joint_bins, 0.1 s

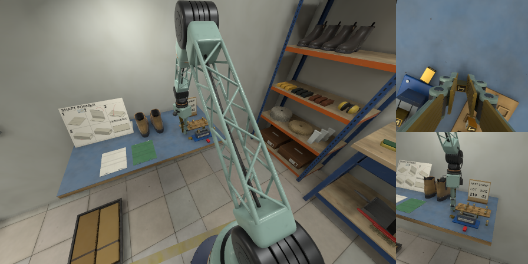R joints 5 50 94 0 37 68, 867 -70 887, 0 0 -100, 95 30 0, 19. Torso joints 162. Camera 57 175 1600, 69 -31 -66, -42 -91 0

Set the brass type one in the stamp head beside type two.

128 124 128 128 132 119 13 128
